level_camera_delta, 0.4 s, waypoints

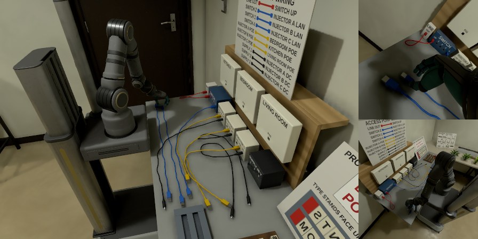R -148 672 1116, -2 99 14, 99 0 17, 22, tips 13 22 104, 20 57 105, 5 57 105. Base. Camera 1455, -4 58 82, 100 7 0

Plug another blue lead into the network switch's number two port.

R501519499499500500501t499500500i500500500m500500500 B500500500
